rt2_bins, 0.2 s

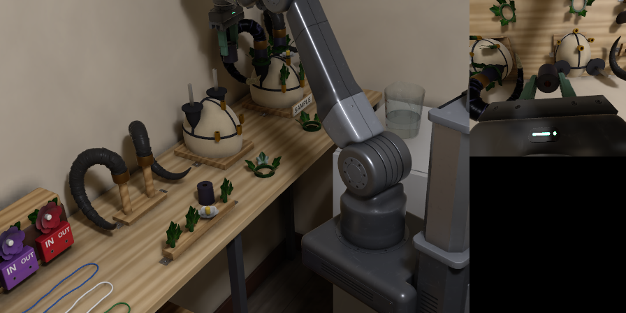R 689 -114 1153, 0 -1 -100, -30 96 -1, 43. Base. Camera -695 945 1796, 69 -52 -50, -64 -77 -8

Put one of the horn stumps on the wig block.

0 136 153 138 129 128 124 179 128 128 128
